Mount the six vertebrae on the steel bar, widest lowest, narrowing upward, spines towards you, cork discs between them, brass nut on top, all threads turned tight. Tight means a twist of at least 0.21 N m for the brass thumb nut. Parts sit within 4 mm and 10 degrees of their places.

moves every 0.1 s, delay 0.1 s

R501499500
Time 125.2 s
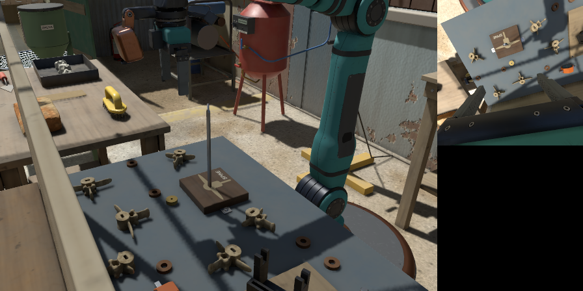C526 R476559455500600500541500409110

R499499497499502501500
R494500492499505503500
R489503485498510505500
R484507479498515508500
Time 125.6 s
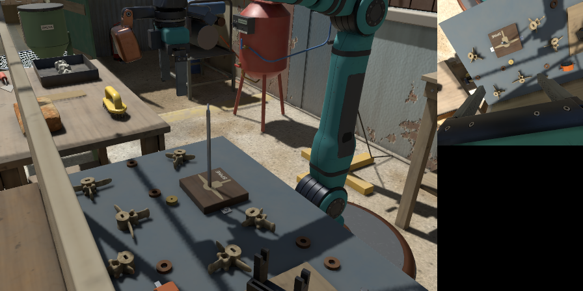C526 R475560453498600499536500407110

R482512476497518510500
R482517476497520511500
R483520478498520512500
R485522480498521512500
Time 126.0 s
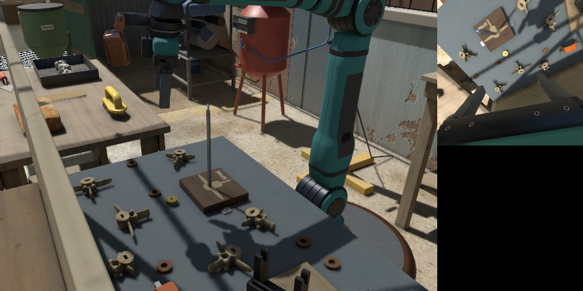C526 R469565445486599498516500401110

R486522482499521513500
R488523483500521513460
R489524485501521513460
R489525486501521512460
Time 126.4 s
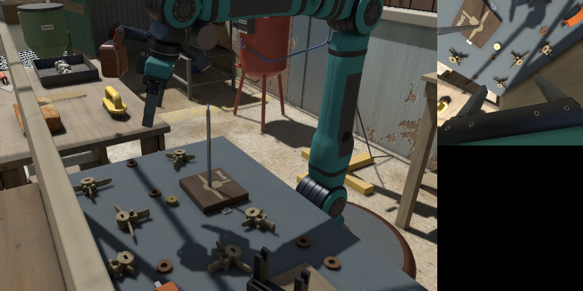C526 R464573439472596503491501400078

R490525487502520512460
R491525487502520512466
R491525488503521512500
R491526488504521511500
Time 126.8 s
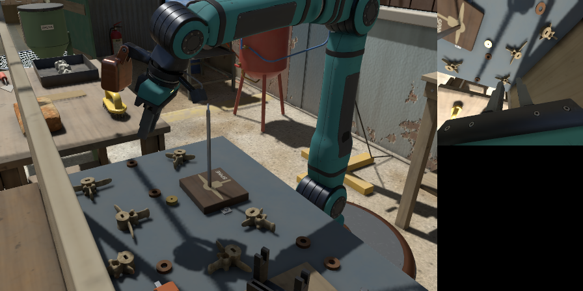C526 R461581435461591513469500405026

R491526489505521511500
R492527489506521511500
R492527490506521511500
R493527489507521510500
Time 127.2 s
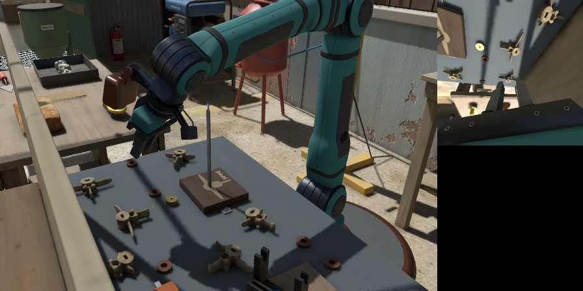C526 R458590431455585528447500415026

R492528490507521509500
R493529490508521509500
R492530490509521508500
R493530490509521508500
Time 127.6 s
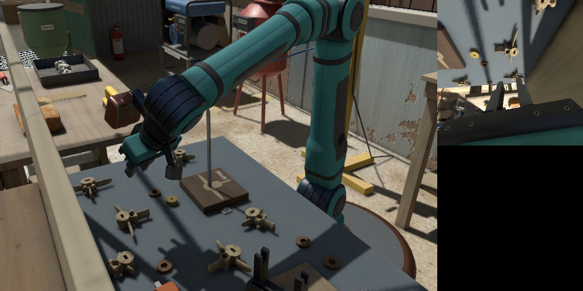C526 R456600428456577546428500430026

R492530490509520507500
R492530491509520506500
R493528491509518505500
R494527492508516504500
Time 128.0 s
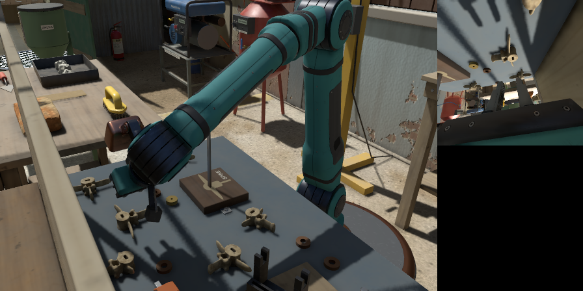C526 R453610424462569562414500448026

R495522494507513503500
R496516496505509503500
R497509498503506502500
hold
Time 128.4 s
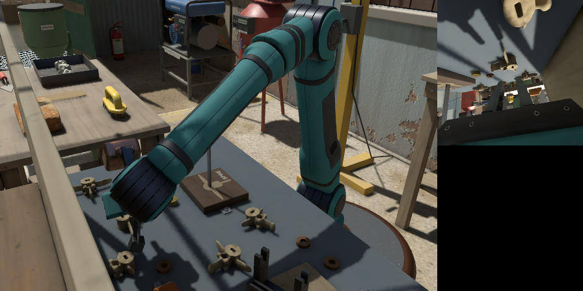C526 R451617422468563571409500459026

R500501500
hold
hold
hold
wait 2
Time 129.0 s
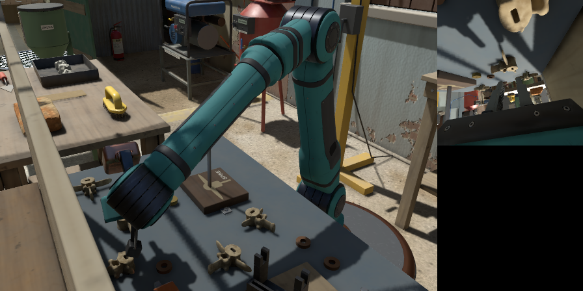C526 R451617422469563571408500460026

R501497502
R501497503
hold
hold
hold
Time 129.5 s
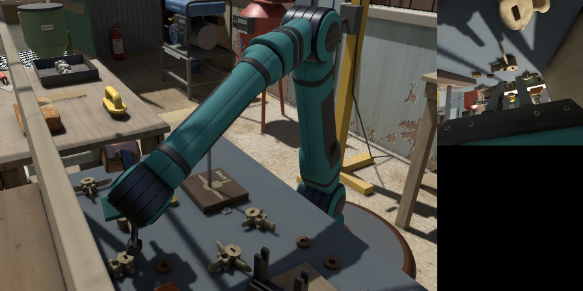C526 R451617422469563571408500460026

R500500501
R500509501
R500519501
R500528501
R499531500
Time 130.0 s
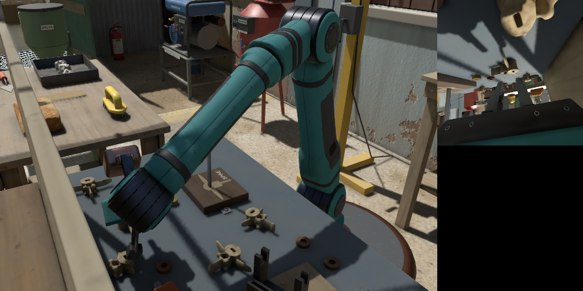C526 R451622422469563572408500460026

R500530501
R500526501499500499500
R500518501
R500511501
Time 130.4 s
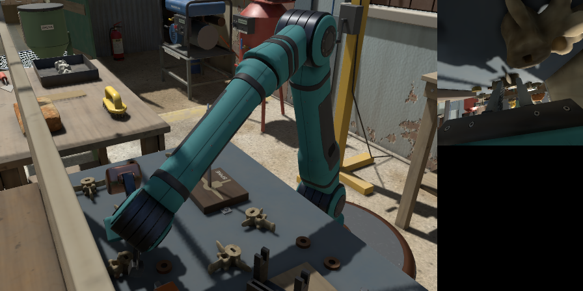C526 R451631422469563571408500460026

hold
hold
hold
R501499501500500500474
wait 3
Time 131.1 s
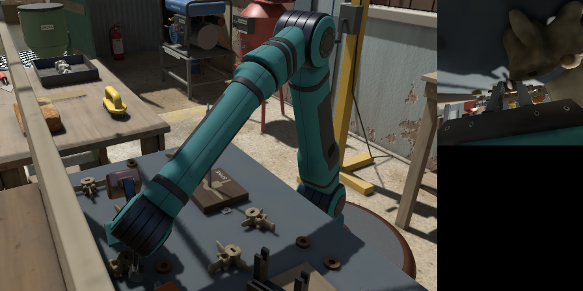C526 R451633422469563571408501460026

hold
hold
hold
hold
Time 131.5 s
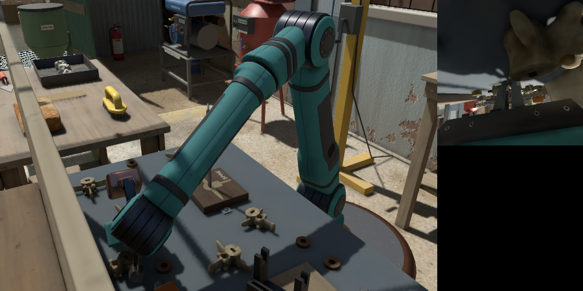C526 R451633422469563571408500460006

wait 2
R501489501
R502478502
R506461505
R511449508
R516439511
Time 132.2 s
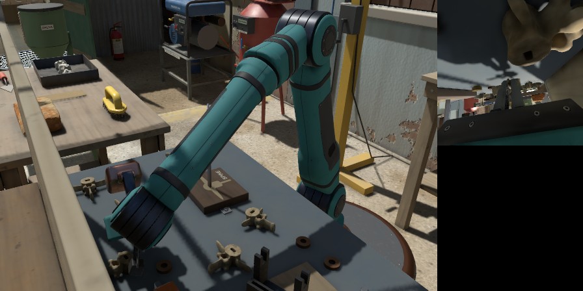C526 R452625422469563571408501460006

R520435513
R523434516
R525434517499501500500
R527434519
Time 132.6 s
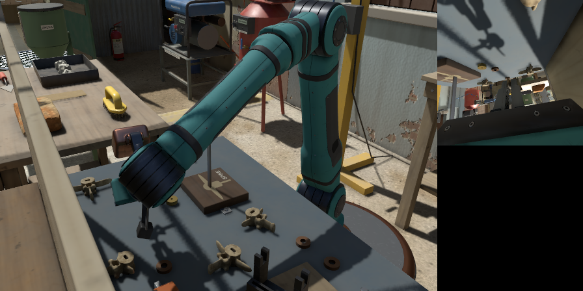C526 R458605426469564571408500460006

R529435520
R531437521
R533438522
R536441524500501500500
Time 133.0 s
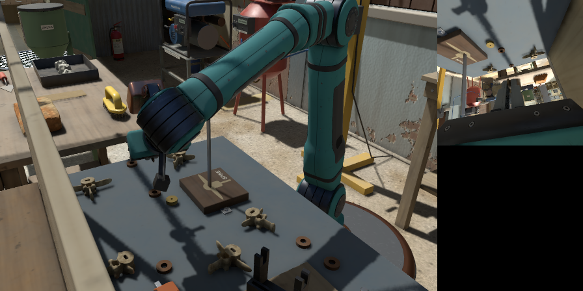C526 R467584433470564570408500461006

R538444526
R542449528
R544455529
R545466529499501500500
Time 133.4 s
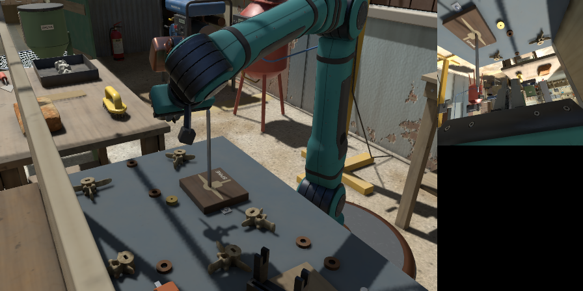C526 R480567441470564571408500461006

R543478529
R540493527
R536504524
R529511519
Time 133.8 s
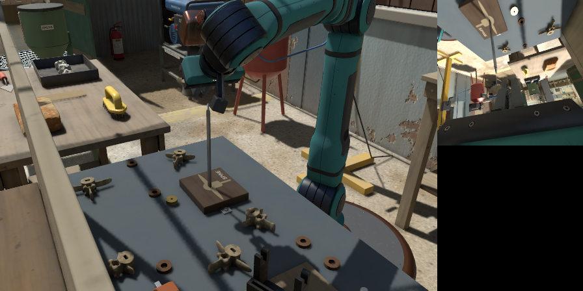C526 R493560450471565570408499462006

R522514515
R514515509
R508514505
hold
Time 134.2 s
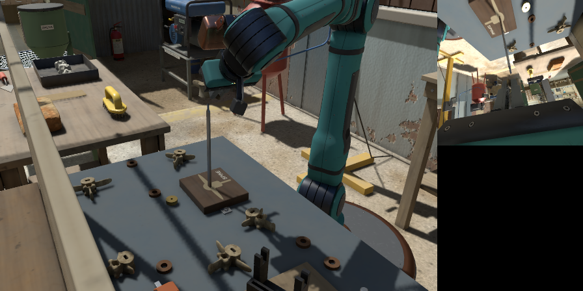C526 R500565454471565570408500462006

hold
hold
hold
R501501501500499499500
R502504502500498499500
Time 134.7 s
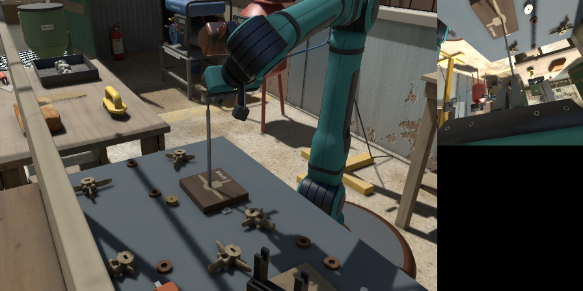C526 R500567455471565570408500462006

R502506502
R502507502
R501507501499499500500
R500506501
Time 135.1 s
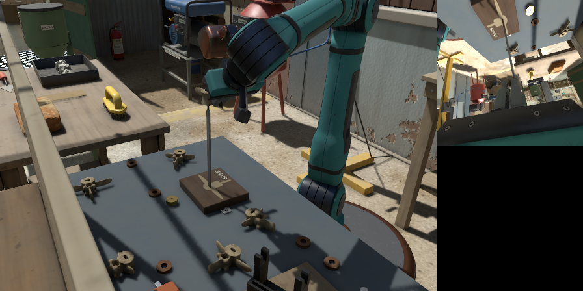C526 R501569455470565570408501460006

R501505501
hold
hold
hold
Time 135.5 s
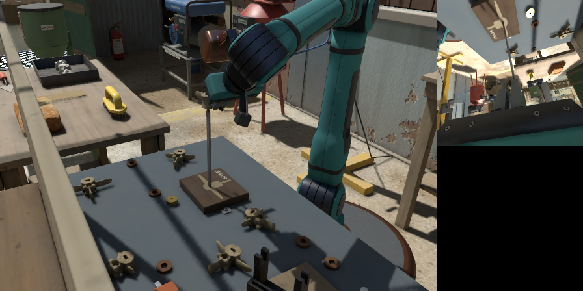C526 R500571455470566569408500460006

R501504500
R501510500
R501514500
R501517501
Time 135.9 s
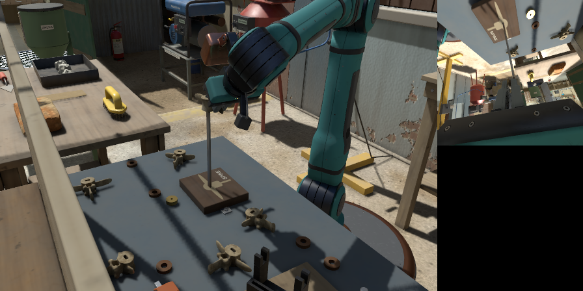C526 R501573455470566569408500460006

R500523501
R500531501
R501543501
R501554501
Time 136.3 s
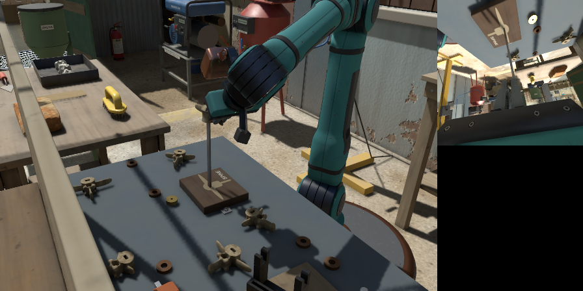C526 R500583455470566569408500460006

R501561501
R500563501
R500564501
R501563501
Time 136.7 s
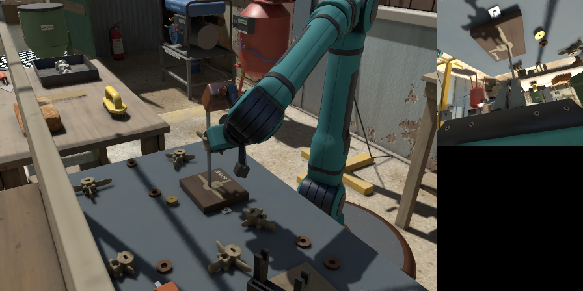C526 R500603455470565569408500460006

R501558501
R501551501
R501540501
R501530501
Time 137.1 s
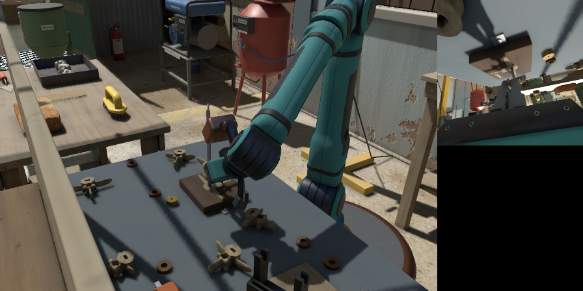C526 R500621455470566569408500460006

R501519501
R501511501
hold
R500501501500500500514
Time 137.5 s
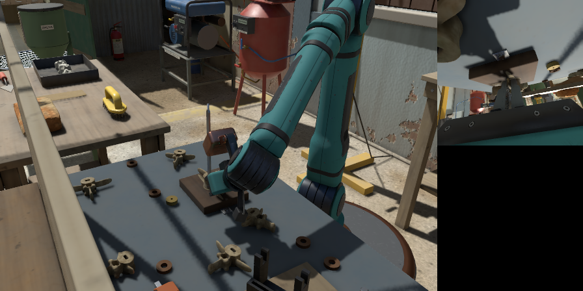C526 R501626455470566569408500460006

hold
hold
hold
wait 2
R504493494
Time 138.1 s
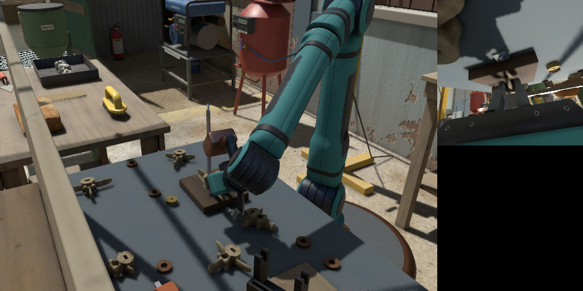C526 R500627455470566569408500460020

R506487486
R503479479500497500500
R496474475500495500500
R484470476501492501500
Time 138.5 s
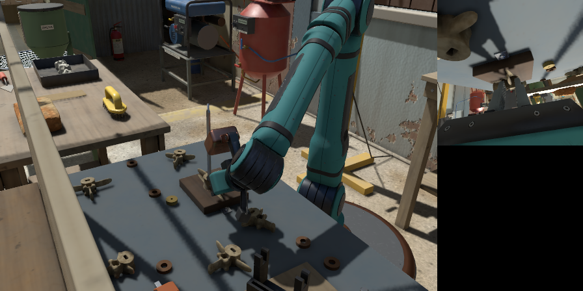C526 R501621449468566568409501458020

R472468478501490501528
R461469485501488501500
R453472493501487501500
R450477503501486501500
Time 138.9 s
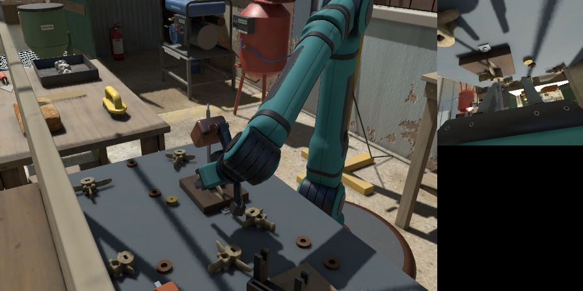C526 R490612443460565565415501447048

R448483512501486501500
R448492523501485502500
R448499532501486502500
R452508540500487502500
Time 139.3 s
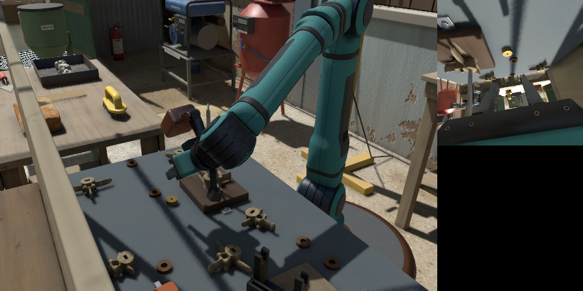C526 R473608448450564559424501435048

R457515543500490501500
R465520540500493501500
R473522534
R482520524
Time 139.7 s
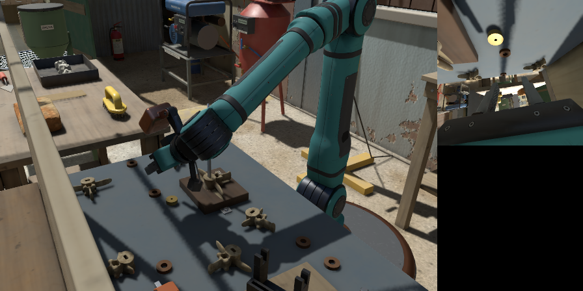C526 R460614460445563554431500428048

R489516515
R494510508
hold
hold
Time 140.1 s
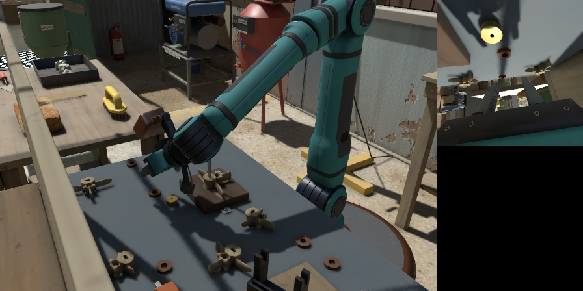C526 R457618464444563554431500428048

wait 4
R501499500
hold
hold
R501509500
R501519500
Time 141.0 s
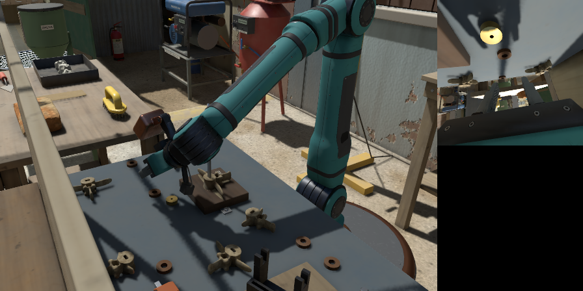C526 R457619464444563554431500428048

R501529499
R501531500
R501529500
R501524500
